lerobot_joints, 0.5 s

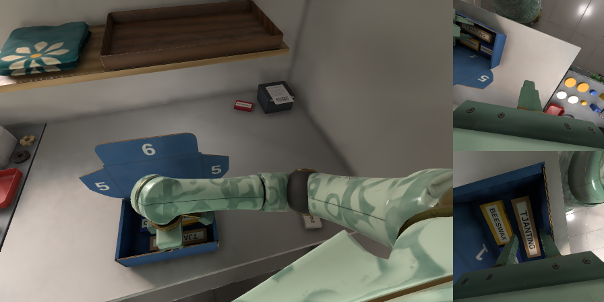R joints 42 12 -68 102 82 -128 46, 354 -11 53, 1 1 -100, -95 31 0, 44. L joints 68 60 -55 112 124 -118 80, 451 284 255, 4 -15 -99, 13 98 -15, 0. Torso joints 332. Base. Camera 135 -35 622, 55 -29 -78, -47 -88 0
{"right_j1.pos": 41.5, "right_j2.pos": 11.9, "right_j3.pos": -67.9, "right_j4.pos": 101.9, "right_j5.pos": 82.5, "right_j6.pos": -127.9, "right_j7.pos": 46.0, "right_grip.pos": 40, "left_j1.pos": 68.2, "left_j2.pos": 59.7, "left_j3.pos": -55.5, "left_j4.pos": 111.6, "left_j5.pos": 123.8, "left_j6.pos": -117.5, "left_j7.pos": 79.5, "left_grip.pos": 0, "t1.pos": 332.2, "forward.pos": 0.0, "left.pos": 0.0, "turn_left.pos": 0.0}

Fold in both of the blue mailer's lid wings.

{"right_j1.pos": 48.0, "right_j2.pos": 16.5, "right_j3.pos": -65.5, "right_j4.pos": 113.8, "right_j5.pos": 100.5, "right_j6.pos": -137.8, "right_j7.pos": 52.4, "right_grip.pos": 40, "left_j1.pos": 61.6, "left_j2.pos": 61.0, "left_j3.pos": -47.8, "left_j4.pos": 109.9, "left_j5.pos": 123.3, "left_j6.pos": -112.0, "left_j7.pos": 57.5, "left_grip.pos": 0, "t1.pos": 332.8, "forward.pos": 0.0, "left.pos": 0.0, "turn_left.pos": 0.0}
